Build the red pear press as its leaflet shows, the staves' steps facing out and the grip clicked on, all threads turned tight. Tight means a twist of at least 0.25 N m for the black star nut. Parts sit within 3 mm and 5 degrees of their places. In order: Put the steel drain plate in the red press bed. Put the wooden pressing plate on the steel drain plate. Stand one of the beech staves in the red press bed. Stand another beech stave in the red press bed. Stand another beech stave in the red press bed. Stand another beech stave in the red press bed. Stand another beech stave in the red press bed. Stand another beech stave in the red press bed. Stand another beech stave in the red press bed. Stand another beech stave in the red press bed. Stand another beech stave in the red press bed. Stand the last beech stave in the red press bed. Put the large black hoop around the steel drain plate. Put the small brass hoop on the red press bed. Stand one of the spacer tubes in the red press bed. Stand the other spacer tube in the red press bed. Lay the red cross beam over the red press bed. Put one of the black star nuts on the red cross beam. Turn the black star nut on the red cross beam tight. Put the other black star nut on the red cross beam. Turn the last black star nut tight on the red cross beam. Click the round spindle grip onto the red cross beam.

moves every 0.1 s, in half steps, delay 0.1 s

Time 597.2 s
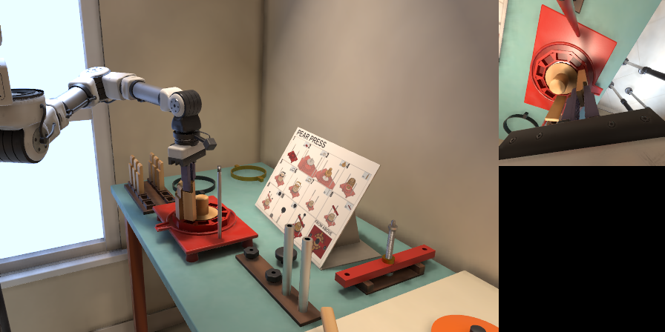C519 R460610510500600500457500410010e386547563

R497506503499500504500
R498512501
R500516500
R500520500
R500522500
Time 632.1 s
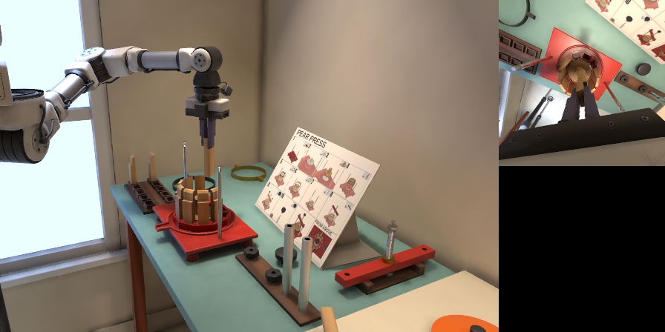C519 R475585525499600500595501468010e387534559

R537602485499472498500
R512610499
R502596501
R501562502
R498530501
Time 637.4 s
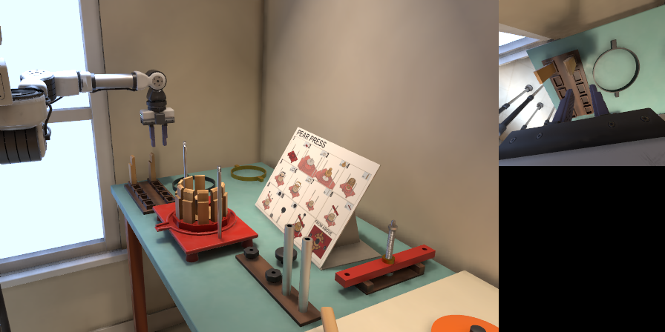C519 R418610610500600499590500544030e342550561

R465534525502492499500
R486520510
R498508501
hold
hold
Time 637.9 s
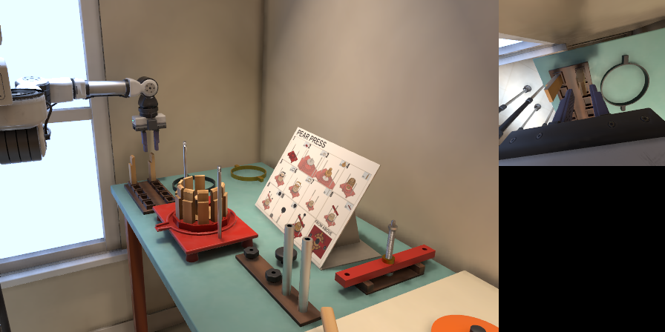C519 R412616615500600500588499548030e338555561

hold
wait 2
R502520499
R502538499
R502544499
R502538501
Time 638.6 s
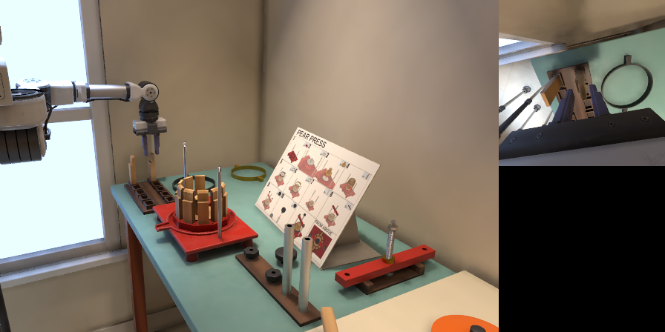C519 R412621615500600500588499548030e338556561

R502524499498500501500
hold
hold
R500498500500500500470
hold
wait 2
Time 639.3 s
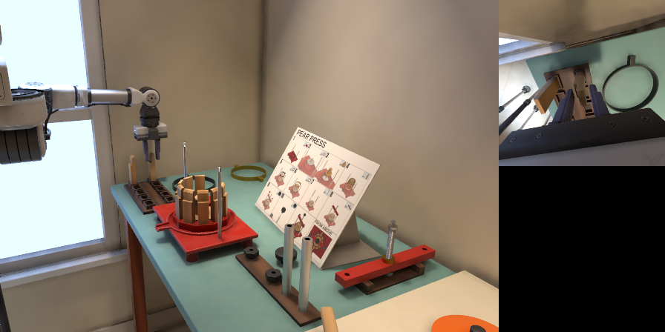C519 R412625615500600499588500548030e339559562

hold
hold
hold
hold
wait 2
R502468499
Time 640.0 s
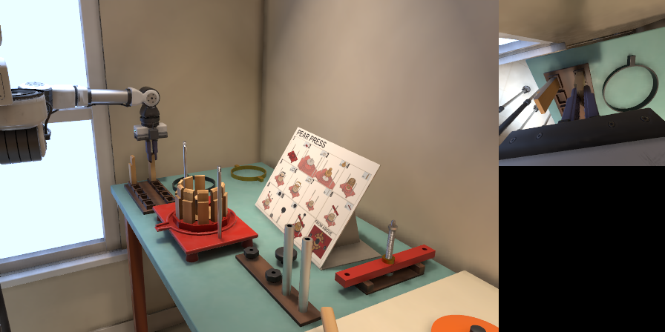C519 R412625615500600499588500548009e339559562

R507436496500506500500
R528418482501524502500
R555424466501544502500
R581436448500566500500
R597446433500582500500
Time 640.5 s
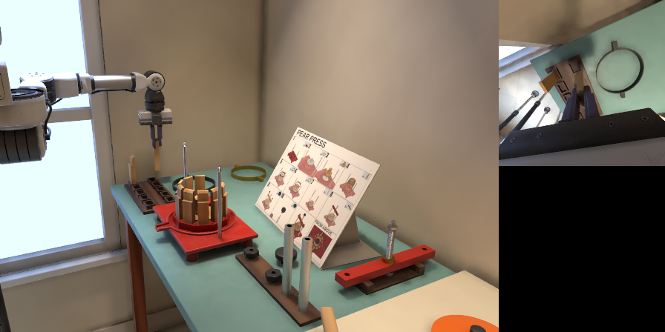C519 R420608610499600500596500528009e342551562

R602452421498590501500
R598452415498592501500
R593456411500594500500
R589458406500594500500
R586460400500596500500
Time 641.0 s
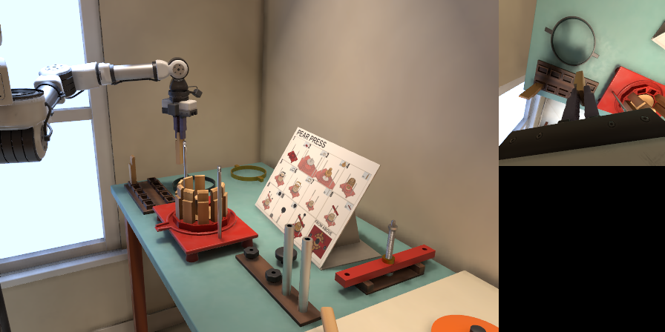C519 R445596588500600500585500448009e356546564

R580462396498596501500
R572466390498596501500
R567468385500596500500
R561472380500596500500e570504497
R557478380500594500500e571504494
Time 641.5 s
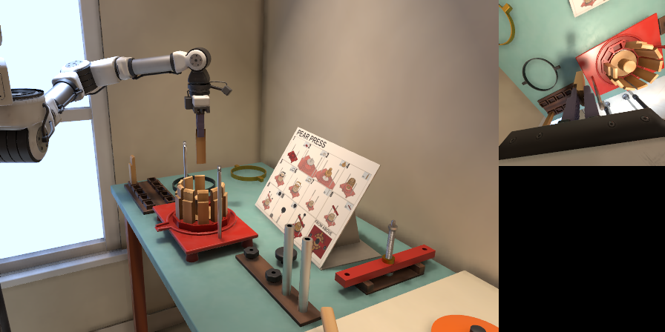C519 R464586560500600501514501401009e373543564

R546498391498584501500
R532522410498568501500
R517568445500540500500
R508604477500516500500
R501610498
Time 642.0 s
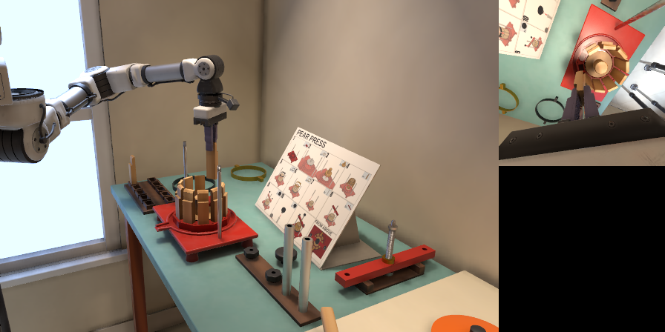C519 R473594537500600501457501410009e387547563

R501592502
R498556501500500500500
R498526501
R499508502
hold
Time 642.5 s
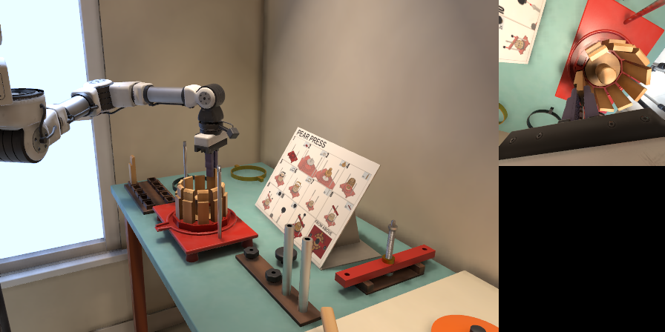C519 R473610537500600500457500410009e387556565

R500500500
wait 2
R501502502499500498500
R501506504
R501510502498500499500
R500514500
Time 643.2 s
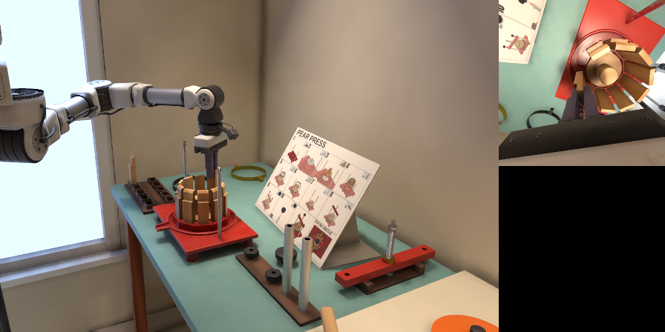C519 R473611538501600500457500410009e386557565

R500520500
R500522500
R500524500
R500522500
R500514500
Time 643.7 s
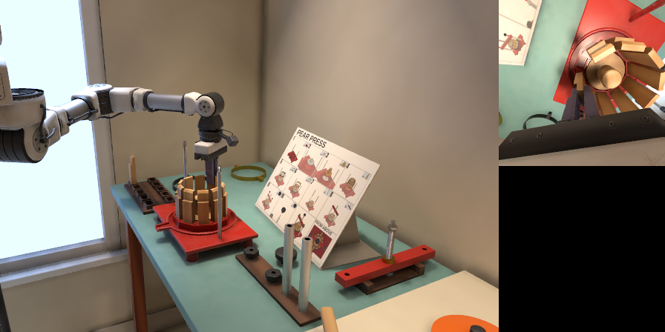C519 R473617538501600499457499410009e386560565

hold
hold
R500508500500500500516
hold
hold
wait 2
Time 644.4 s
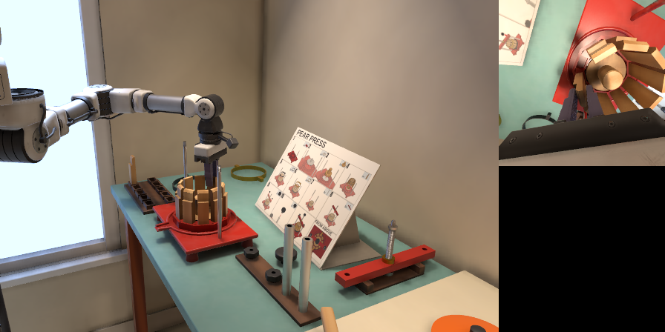C519 R473618538501600499457500410025e386560565

hold
hold
hold
R500466500500500500504
R501432502
R496412516500502500500
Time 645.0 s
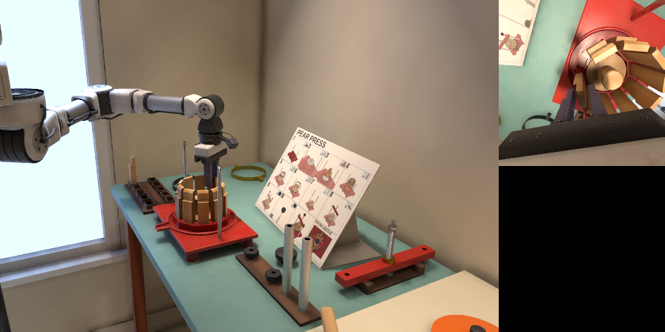C519 R473614538501600499457500410025e386557565

R490418536500506500500e483468499
R480442574500512500500e468486503
R469470609500516500500
R455490625501520502500
R445496626502522501500
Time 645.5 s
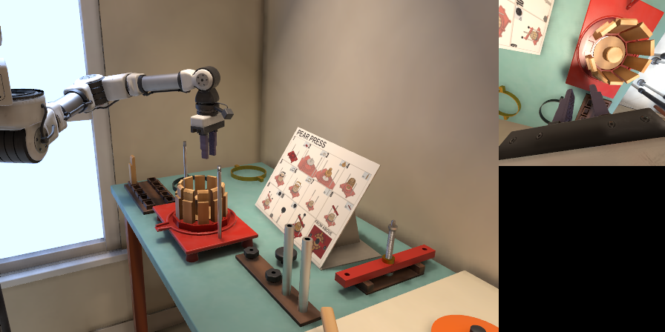C519 R470599552501600499450500414029e380553565

R433502621502522501500
R423508616502522499500
R411514605500524500500
R402518595501524502500
R393520583502524501500
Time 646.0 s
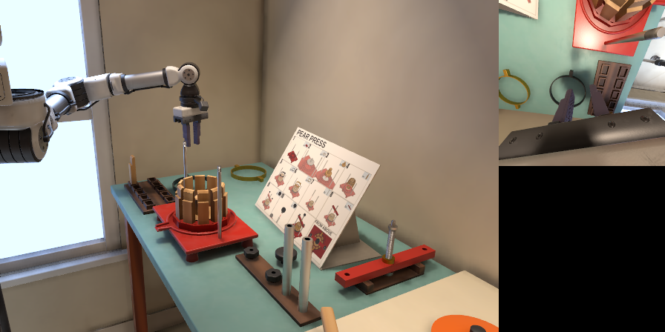C519 R451600583501600499433500426029e363556566

R386520572502522501500
R378522560501522502500
R373526549501522502500
R369528538501522502500e406524469
R373528528501520502500e411528465
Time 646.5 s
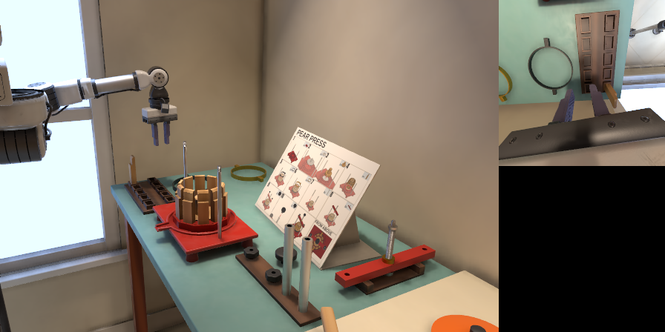C519 R421606601501600500419500441029e340560562

R395536518501516502500e425524465
R422542510500510500500e444522472
R457536504498506501500e468520482
R484518501e488508493
R498512499501500502500e500504500
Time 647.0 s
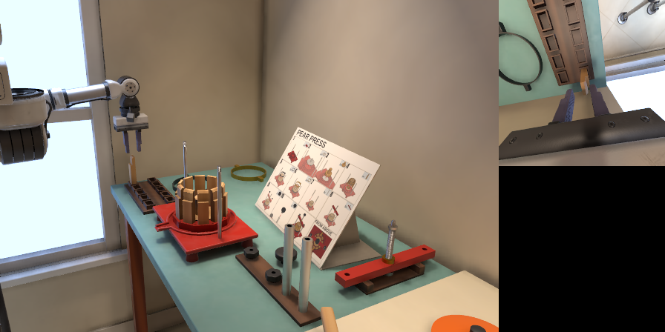C519 R397614606501600500412501452029e322566554

hold
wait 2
R500500500
hold
R498502501
R497518503
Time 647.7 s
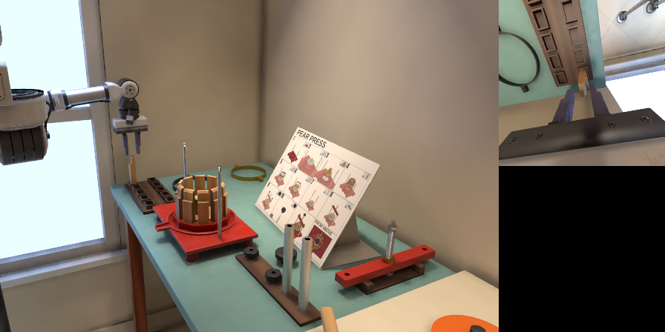C519 R397616606500600500412500452029e322566554

R495536506
R497542505
R499536502
R500520500
hold
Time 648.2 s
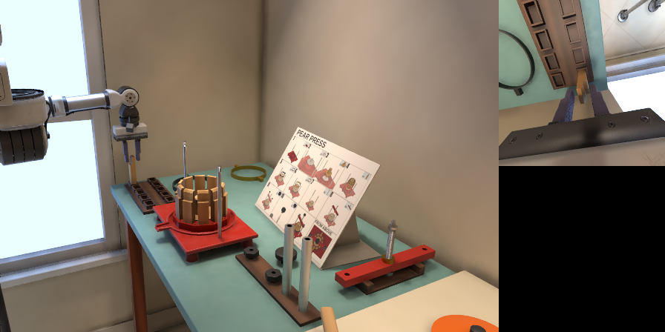C519 R396624606500600500412500452029e322570554

hold
R500500500500500500470
hold
hold
hold
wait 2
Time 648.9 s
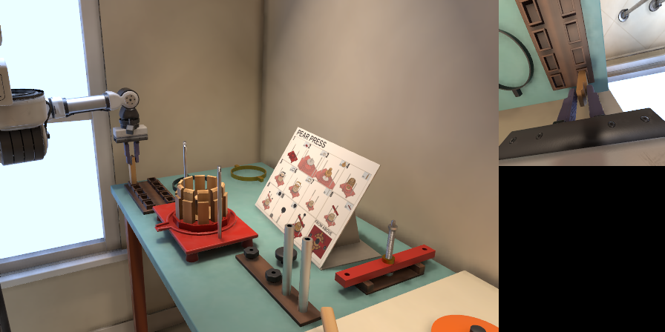C519 R396624606500600500412500452012e322570554

hold
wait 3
R502468499
R507434496500496500500
R531418485500476500500
R559424473499450498500
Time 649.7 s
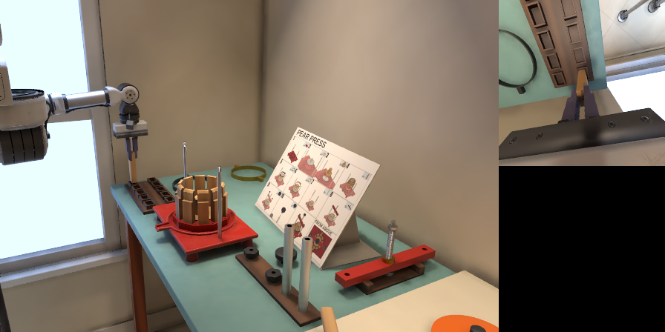C519 R397618606500600500413500451009e322567554

R590436459499426498500
R607448446499408498500
R615454436500400500500e577468530
R614456432499396498500e581470527
R612456426499394498500
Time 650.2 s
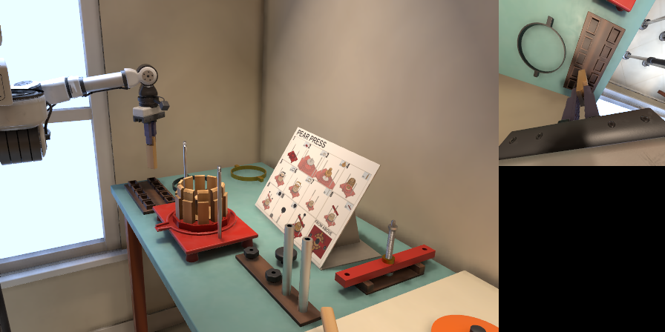C519 R419602595500600500463500407009e336557560

R607458423499394498500
R605460418499392498500
R602462412499392498500
R596464408501392498500
R593468404501392498500
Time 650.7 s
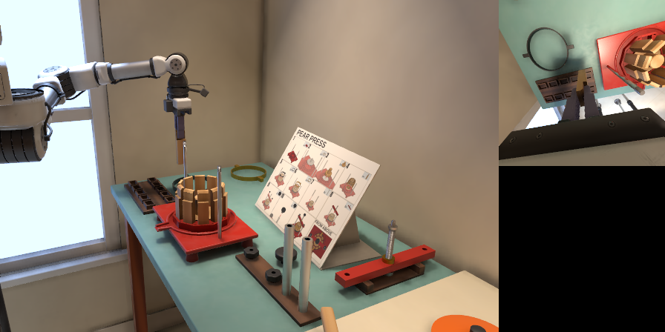C519 R447591574500600500555500416009e358546564

R590470399499392498500
R587470396499392496500
R581474391499392498500
R575482391499396498500e583458470
R562500405499410498500e575498485
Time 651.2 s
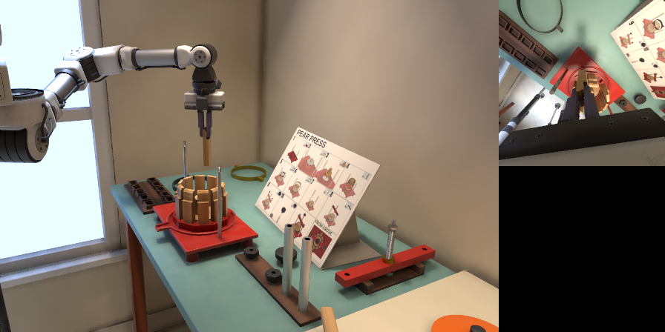C519 R470583547500600500600500498009e380532559

R545516427499432498500e561538501
R525520457498460499500e537540506
R508516483e514522504
R501506498
R500502500
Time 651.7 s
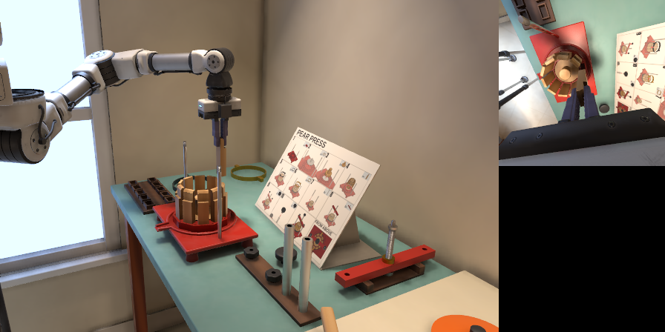C519 R480586531500600500588500547009e394536558

hold
hold
R498500501500498500500
hold
hold
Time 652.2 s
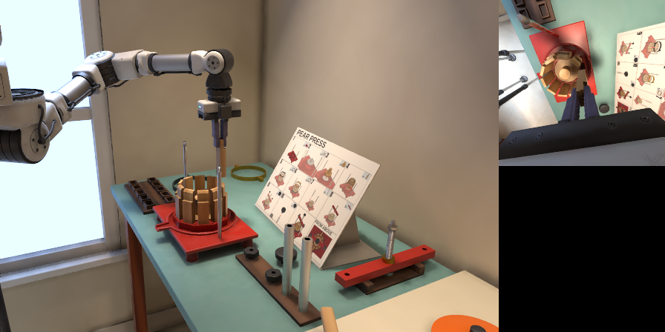C519 R480586531500600500588500548009e393536558

R502524501
R502550501498500499500
R502576501
R501588502
R500584500
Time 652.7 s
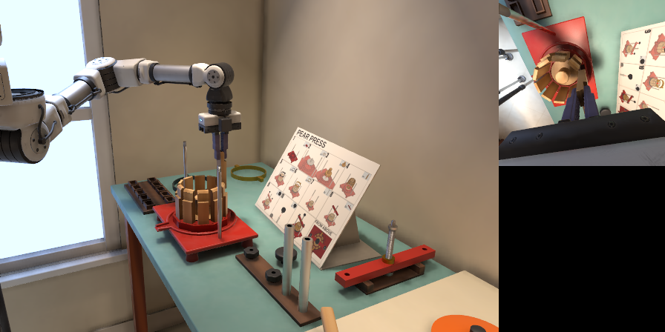C519 R480598531501600499588500548009e393540559

R500568500
R500542500
R500520500
R501506502
R500502500
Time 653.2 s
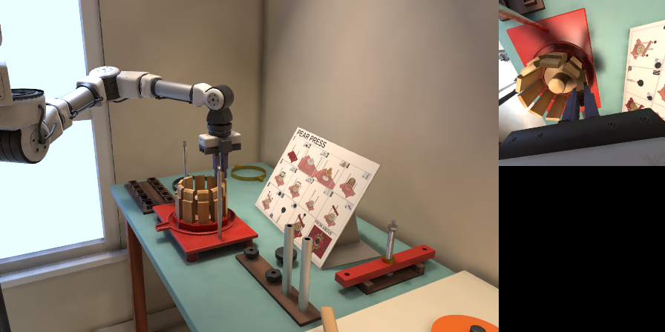C519 R480610531501600499588500548009e394547561

hold
R500500500
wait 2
R500502500498500501500
R499508498
R499516498
R501522498
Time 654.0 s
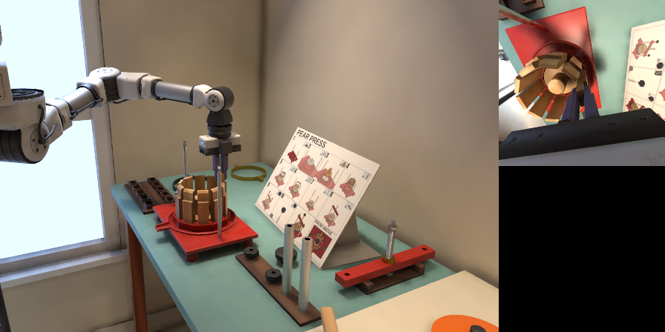C519 R480612531500600498588501548009e394547561

R502516499
hold
hold
hold
R498508501
R498516501
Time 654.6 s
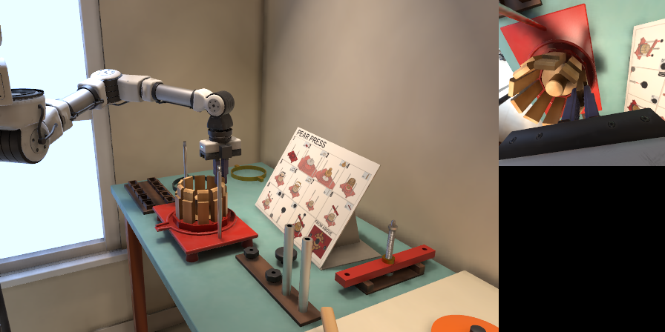C519 R480614531501600498588501548009e394549562

R500520500
R500516500
hold
R500506500
hold
hold
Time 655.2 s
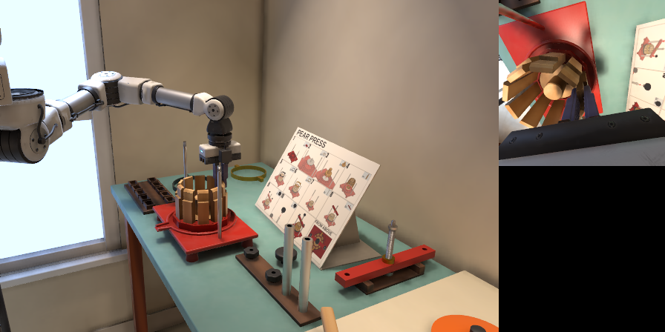C519 R480617531501600498588500548009e394550562

R500506500500500500516
hold
hold
hold
R500506500
hold
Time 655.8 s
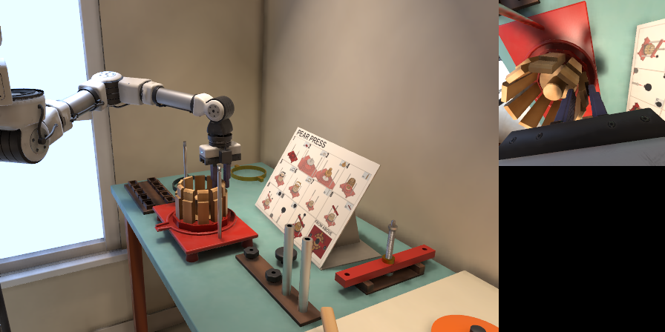C519 R480618531500600498588501548025e394550562

hold
hold
hold
hold
hold
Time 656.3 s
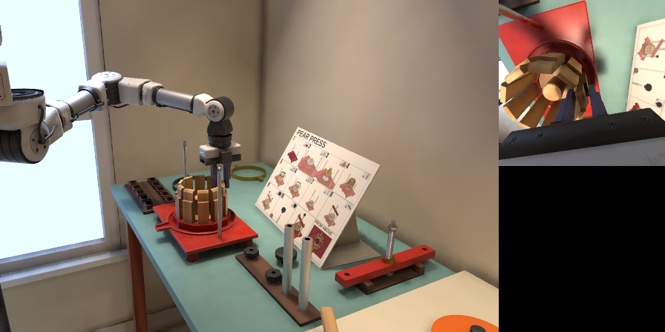C519 R480618531501600498588500548025e394551562

hold
hold
R501468502500500500510
R496440509e491478498
R487432535500502500500
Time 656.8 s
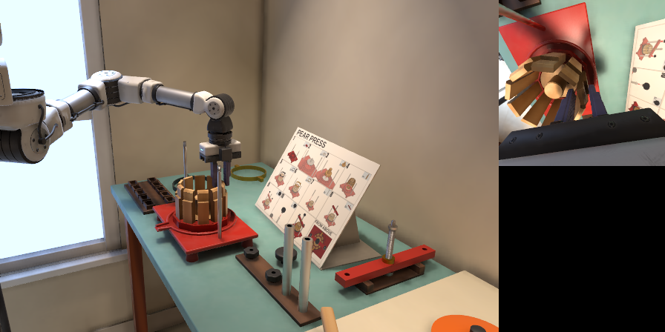C519 R480614531501600498588500548028e394550562

R473450566
R464478598501504502500
R458502614502504499500
R455530619502504499500
R457548617502504501500
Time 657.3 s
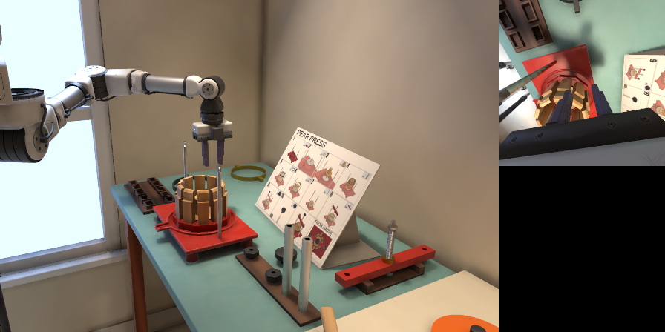C519 R471608556501600498589500545035e380548564

R458560614502504501500
R459564612502504499500
R458568608502504499500e471546508
R462570600502504501500
R471572579
